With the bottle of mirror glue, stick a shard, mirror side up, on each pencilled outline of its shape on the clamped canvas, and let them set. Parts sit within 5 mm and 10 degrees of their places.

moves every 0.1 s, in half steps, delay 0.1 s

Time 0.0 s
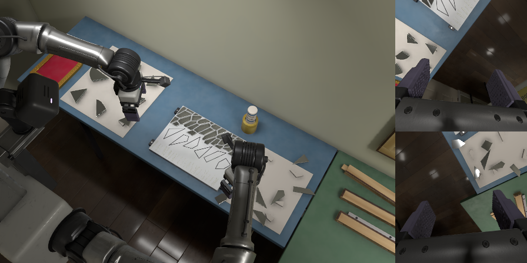C562 R528758348500600502580498560094e508718268 L450754409504600495489496401094e369694426

hold
R500496500 L500496500
R500486500e500486500 L500486500e500486500
R500472500e500472500 L500472500e500470500
R500460500e500460500 L500460500e500460500
R500452500e498456500 L500452500e498458500
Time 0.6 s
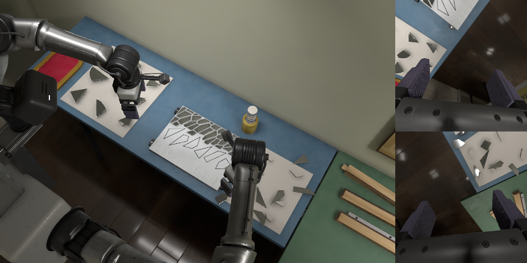C562 R528752348500600502580498560094e508713268 L450748409504600495489496401094e369689426

R500452500e498456502 L500452500e498458500
R500458500e500458500 L500458500e500460500
R500458500e500458500 L500456500e500458500
R500458500e500458500 L500458500e500458500
R500458500e500458500 L500460500e500458500
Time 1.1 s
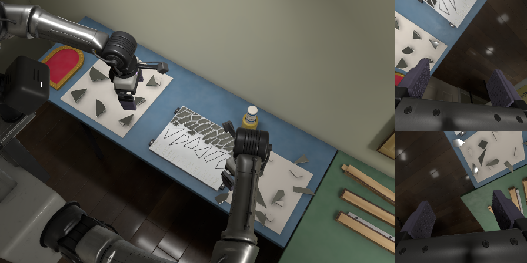C562 R528740348500600502580498560094e507701268 L450735409504600495489496401094e369677425

R500460500e500460500 L500462500e500460500
R500462500e500460500 L500462500e500460500
R500462500e500460500 L500460500e500460500
R500460500e500460500 L500460500e500460500
R500460500e500460500 L502460500e500460500
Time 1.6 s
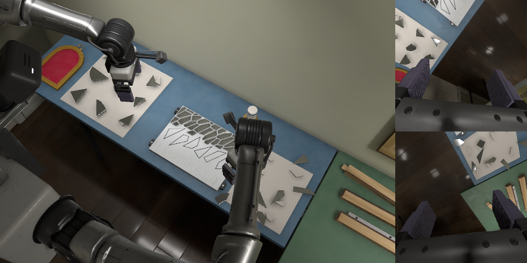C562 R528729348500600502580498560094e507690268 L450724409504600495489496401094e369666425

R500464500e502462500 L500464500e502460500
R500474500e502466498 L500472500e502464502
R500486500e502482498 Le502480502
L500498500
hold
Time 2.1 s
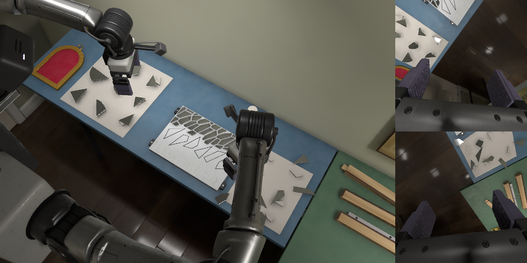C562 R528723348500600502580498560094e508683268 L450719409504600495489495401094e369659426

hold
hold
R500500500
B505500495
B517500485
B532500472
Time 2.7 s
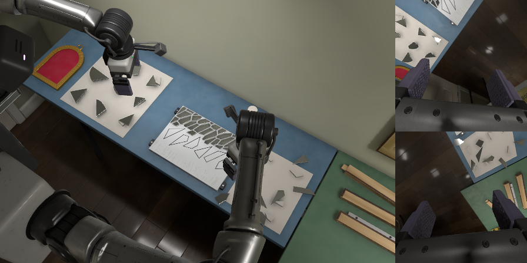C562 R529724347500600502581498559094e508683268 L452719409504600495488495401094e373659428

B545501460
B553503452
B557505449
B557506450
B551508454
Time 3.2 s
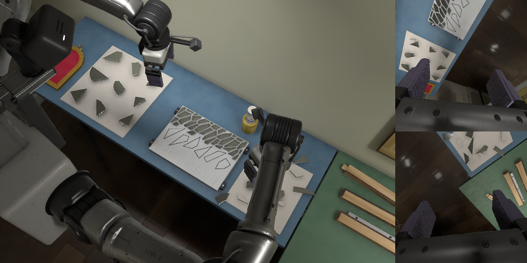C562 R545723344501600502589498545094e511683269 L479719418503600495472496404094e406659451

B541508462
B528506474
B513504487
hold
hold
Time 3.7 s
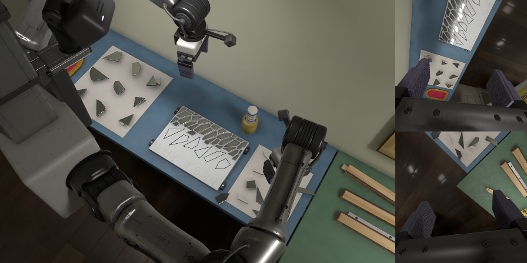C562 R553723343501600502593498536094e511683271 L495718423502600494462496408094e421659461

hold
hold
hold
hold
hold
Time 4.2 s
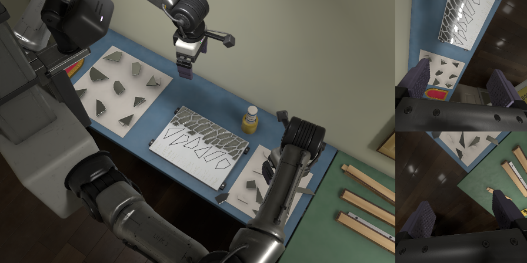C562 R552723342501600502593498536094e511683271 L494718422502600494462496407094e421659460

hold
R500500500500498500500
R502502498500494498500
R504502499501490496500
R504504499501486496500e496498497
R505504497499482494500
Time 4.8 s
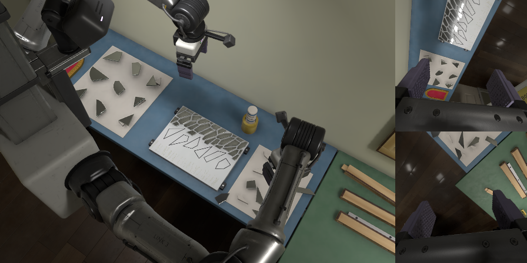C562 R553724342503600502591497541094e511684270 L494718422502600494462496407094e421659461

R507504495499478494500e494494497
R509504495499474492500
R509506495499470490500e495500495
R509508495497466490500e495498495
R511506495495462489500e495498495
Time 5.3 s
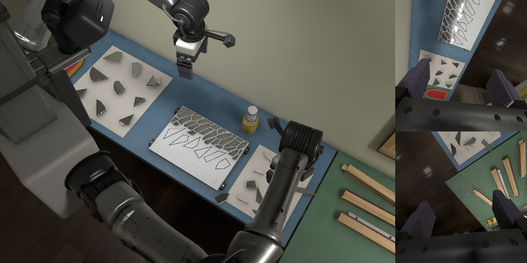C562 R555725341509600503578491562094e509683269 L494719422502600494462496407094e421659461

R513506494495460489500e495500493
R511508493494456487500e493500491
R511508493494452485500e491500491
R513508492492450485500e491500491
R513508492490448485500e491500491
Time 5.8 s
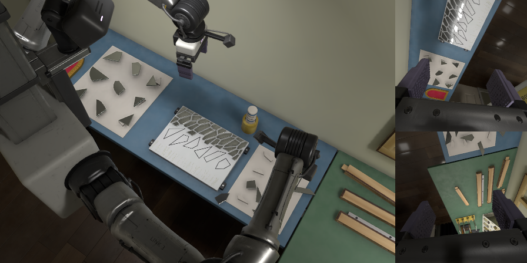C562 R558727339520598504544487589094e507683267 L494719422502600494462496407094e421659461

R513508494488444484500e491500491
R513510492486442484500e491502491
R513508492484440482500e489502488
R513508494482436481500e489502488
R513508494478436481500e489502488
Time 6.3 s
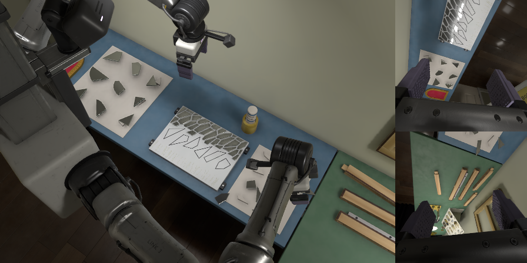C562 R562730337533594506490497599094e505684264 L494718422502600494462496407094e421659461

R511508493477434479500e489504488
R509506495475434478500e488502486
R509508495473432478500e487502488
R509508495473432478500e487504488
R509506495471432478500e488506486
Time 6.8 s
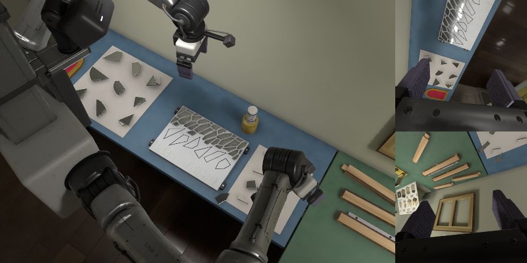C562 R565732335546588510435526572094e501685260 L494719422502600494462496407094e421659461

R506506497467432477500
R504508499465432477500
R502508500465434475500
R502506502465434475500e490508486
R500506502465436475500
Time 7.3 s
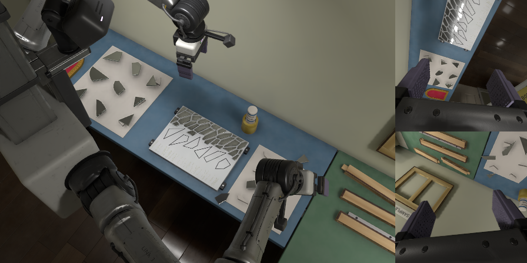C562 R566734335557580517418556509094e499686257 L494718422502600494462496407094e421659461

R499506504463436475500e490510486
R497506504463438473500e490512486
R495506505463440473500e489510488
R495504505463442473500e491508491
R493506505463444473500e491508491
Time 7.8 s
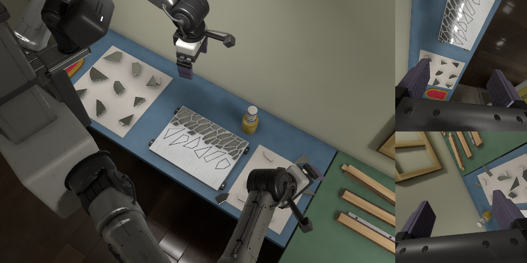C562 R565735336563573526448565445094e496689254 L494719422502600494462496407094e421659461

R491506507465448473500e491508491
R491506507467450473500e491508491
R491504509467452473500e493508491
R491504509469456476500e495508493
R491506509471458476500e495510493
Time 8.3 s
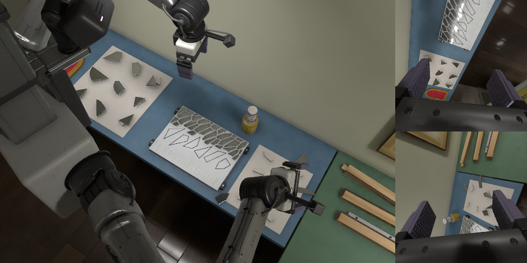C562 R563737338566566535498549413094e494691251 L494718422502600494462496407094e421659461

R491504507473460476500e493508493
R491502507475464476500e493506493
R491502507477468479500e495506495
R489504507478470481500e495506495
R489504507482474481500e495504495
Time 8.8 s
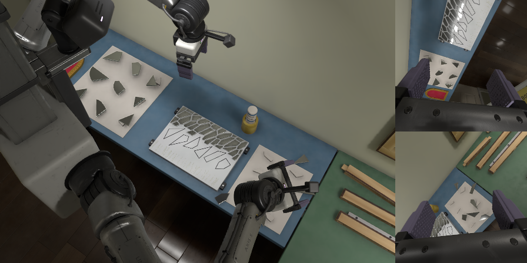C562 R561738340566561543537523410094e492693250 L494719422502600494462496407094e421659461

R491502505484478484500e497504495
R493502505486480486500e497504495
R495502505489482488500
R495502505491486491500e498504498
R495502503493490493500
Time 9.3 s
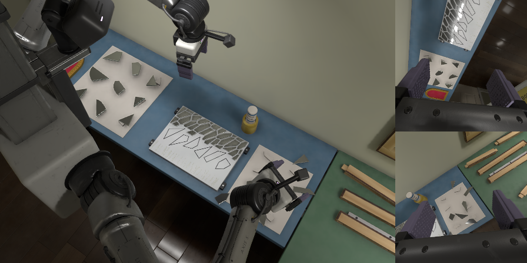C562 R559738342566558548557505418094e491693249 L494719422502600494462496407094e421659461

R498500502495494495500
R498500500
hold
hold
hold
